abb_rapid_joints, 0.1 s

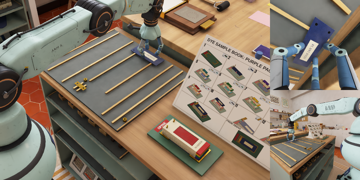R joints -7 76 28 -1 68 7, 701 86 32, 4 0 -100, 100 1 4, 57, tips 0 -41 146, 28 19 151, -29 18 151. Torso joints 303. Base. Camera -174 -639 880, 53 48 -70, 70 -72 3
MoveAbsJ [-6.8,76.2,28.1,-0.7,67.8,6.7], vmax, fine, tool0;
g_MoveTo 56.8;
Set_thumb [0.0,-41.2,146.2];
Set_index [28.5,18.5,151.2];
Set_middle [-28.7,18.1,151.4];
Set_torso [303.0];
Set_base [0.0,0.0,0.0];

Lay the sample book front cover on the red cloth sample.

MoveAbsJ [-6.8,76.4,28.0,-0.7,67.6,6.8], vmax, fine, tool0;
g_MoveTo 42.1;
Set_thumb [0.0,-31.6,144.8];
Set_index [26.6,13.5,150.6];
Set_middle [-26.7,10.0,150.5];
Set_base [0.0,0.1,0.0];
